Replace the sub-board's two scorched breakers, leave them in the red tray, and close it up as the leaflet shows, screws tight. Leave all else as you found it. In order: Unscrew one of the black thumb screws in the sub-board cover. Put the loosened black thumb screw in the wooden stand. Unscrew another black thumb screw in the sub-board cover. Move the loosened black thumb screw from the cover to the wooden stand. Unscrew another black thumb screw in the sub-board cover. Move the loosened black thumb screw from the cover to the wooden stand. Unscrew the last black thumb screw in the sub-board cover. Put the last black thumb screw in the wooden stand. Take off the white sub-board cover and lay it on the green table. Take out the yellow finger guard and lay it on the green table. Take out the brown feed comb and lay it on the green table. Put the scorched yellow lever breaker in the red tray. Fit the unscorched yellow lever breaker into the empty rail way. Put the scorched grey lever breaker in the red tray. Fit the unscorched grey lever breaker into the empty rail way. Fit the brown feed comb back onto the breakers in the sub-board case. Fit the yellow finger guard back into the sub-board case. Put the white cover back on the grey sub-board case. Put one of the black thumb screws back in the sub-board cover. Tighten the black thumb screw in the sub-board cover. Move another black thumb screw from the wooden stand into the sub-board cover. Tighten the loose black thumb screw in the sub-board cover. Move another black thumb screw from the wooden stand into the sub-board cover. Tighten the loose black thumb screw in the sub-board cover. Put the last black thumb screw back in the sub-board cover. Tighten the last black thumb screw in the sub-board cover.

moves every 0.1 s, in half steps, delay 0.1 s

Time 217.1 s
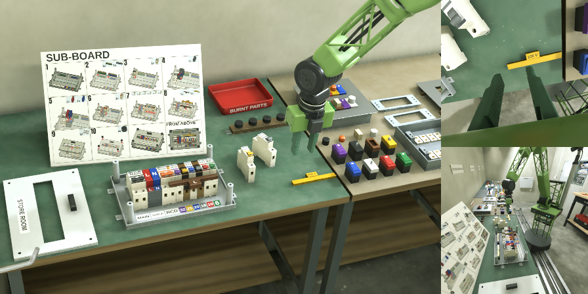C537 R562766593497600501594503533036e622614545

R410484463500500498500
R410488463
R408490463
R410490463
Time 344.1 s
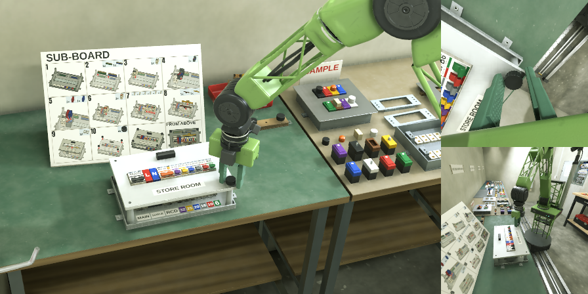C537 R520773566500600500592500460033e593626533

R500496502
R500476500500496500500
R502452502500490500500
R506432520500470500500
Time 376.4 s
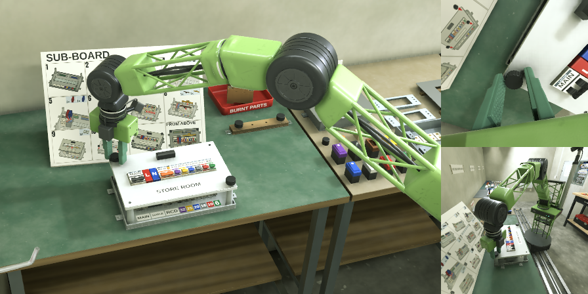C537 R448773584500600500593500463031e550674544

R500500500500420500500
R500500500500422500500
R500500500500422500500
R500500500500420500500
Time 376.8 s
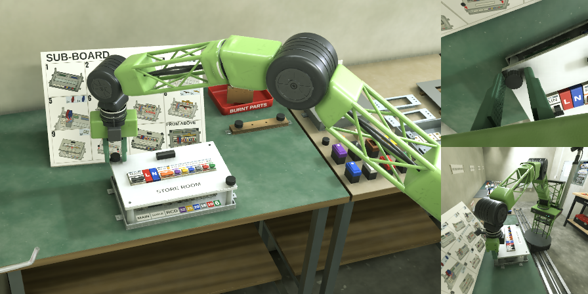C537 R448773584500600500595500530031e550674544

R500500500500420500500
R500500500500422500500
R500500500500422500500
R500500500500422500500
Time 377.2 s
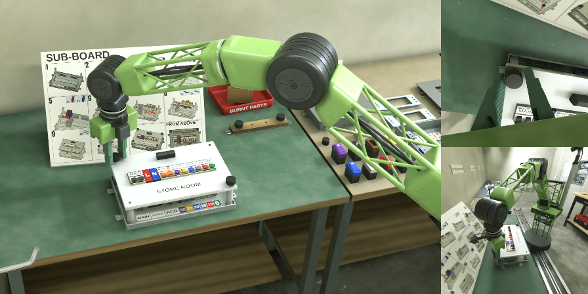C537 R448773584500600500561500580031e550674544

R500500500500422500500
R500500500500420498500
R500500500500420500500
R500500500500422500500
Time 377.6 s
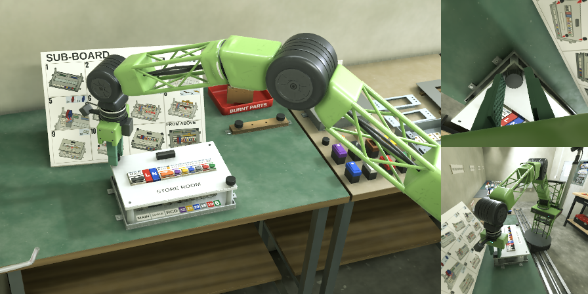C537 R447773584500600500504500600031e550674544

R500498500502422500500
R498500500500420500500
R500500500500420500500
R500502502500422500500
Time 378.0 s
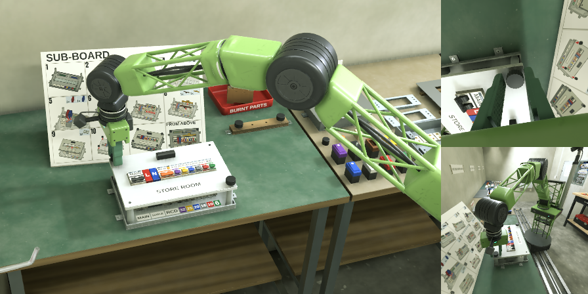C537 R447773584500600500446500584031e550674544

R500500500500422500500
R500500500500422500500
R500498500500420500500
R500500500500420500500
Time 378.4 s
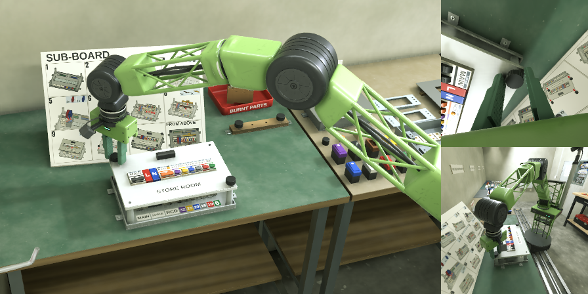C537 R447773584500600500411500545031e550674544

R500502500500422500500
R500500500500422500500
R500498500500420500500
R500500500500420500500
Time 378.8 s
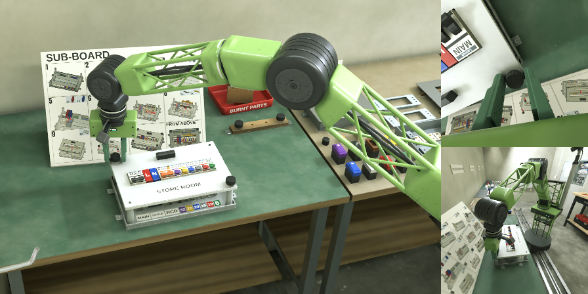C537 R447773584500600500401500486031e550674544

R500500500500422500500
R500500500500422500500
R500500500500422500500
R500500500500426500500
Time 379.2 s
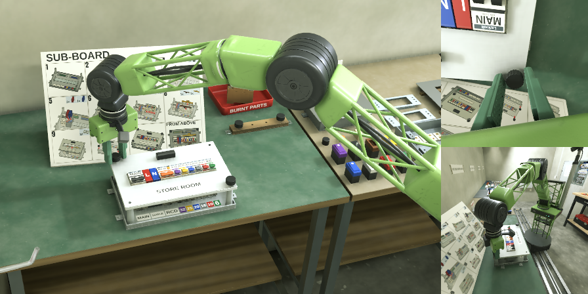C537 R447772584500600500432500426031e550674544

R500500500500454500500
hold
hold
hold
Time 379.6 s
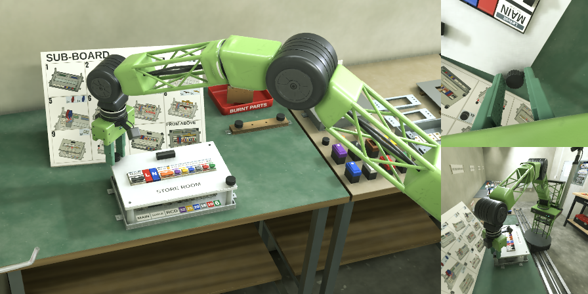C537 R447773584500600500449500414031e550674544

R500500500500534500479
R500500500500568500500
R500500500500578500500
R500500500500578500500
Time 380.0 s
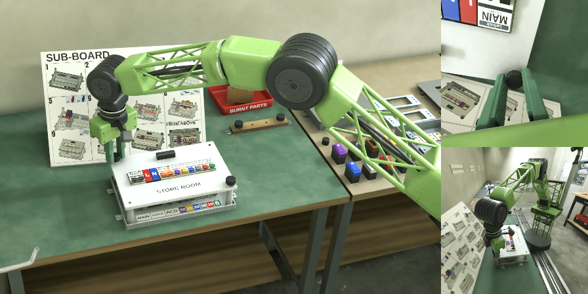C537 R447773584500600500419500441023e550674544

R500500500500580500500
R500500500500580500500
R502500500500578500500
R502500500500578500500
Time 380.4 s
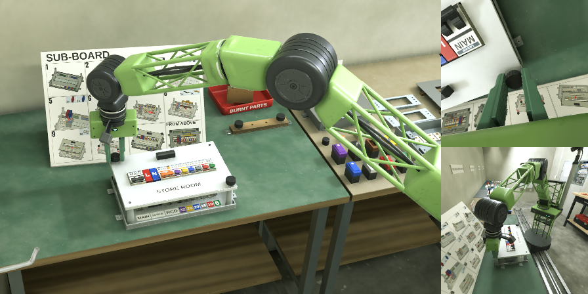C537 R447773584500600500400500498022e550674544

R502500500500580500500
R502500500500580500500
R502500500500578500500
R502500500500578500500
